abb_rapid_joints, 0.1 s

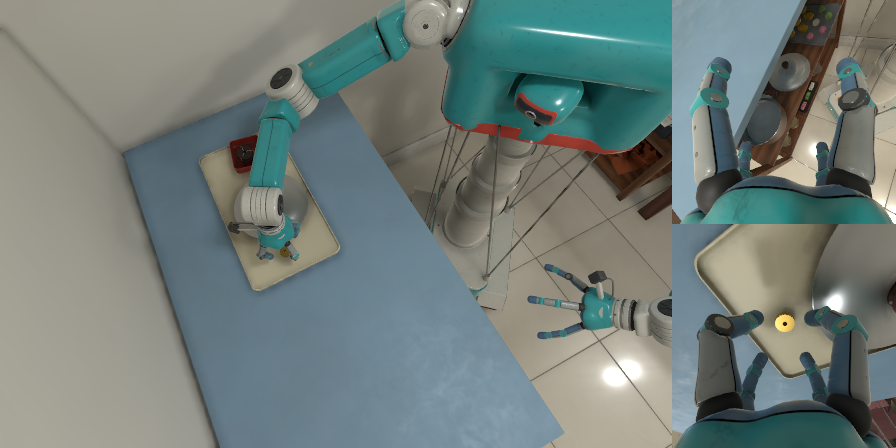R joints 25 60 -18 84 64 -95 -138, 442 -510 62, 0 0 -100, -86 51 0, 61, tips 0 -37 123, 37 0 123, 0 37 123, -38 0 123. L joints 37 36 -41 87 -82 69 -136, 438 94 67, -14 -78 -61, -95 -7 31, 126, tips 0 73 123, 73 0 123, 0 -73 123, -73 0 123. Torso joints 475. Base. Camera 749 -242 965, -39 -16 -91, -25 97 -6
T_ROB_R: MoveAbsJ [25.3,60.5,-17.7,84.3,63.7,-95.0,-138.2], vmax, fine, tool0;
T_ROB_R: g_MoveTo 61.1;
T_ROB_R: Set_thumb [0.0,-37.3,123.0];
T_ROB_R: Set_index [37.4,0.0,122.8];
T_ROB_R: Set_middle [0.0,37.2,123.4];
T_ROB_R: Set_ring [-37.8,0.0,123.0];
T_ROB_L: MoveAbsJ [37.2,36.4,-40.7,86.8,-81.5,68.5,-135.7], vmax, fine, tool0;
T_ROB_L: g_MoveTo 126.1;
T_ROB_L: Set_thumb [0.0,72.7,123.1];
T_ROB_L: Set_index [72.8,0.0,123.1];
T_ROB_L: Set_middle [0.0,-72.8,123.1];
T_ROB_L: Set_ring [-72.8,0.0,123.1];
Set_torso [475.5];
Set_base [0.0,0.0,0.0];

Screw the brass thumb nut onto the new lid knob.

T_ROB_R: MoveAbsJ [25.1,60.3,-17.9,84.1,63.5,-94.7,-138.3], vmax, fine, tool0;
T_ROB_R: g_MoveTo 58.9;
T_ROB_R: Set_thumb [0.0,-34.9,123.0];
T_ROB_R: Set_index [35.5,0.0,122.8];
T_ROB_R: Set_middle [0.0,34.8,123.4];
T_ROB_R: Set_ring [-35.4,0.0,123.0];
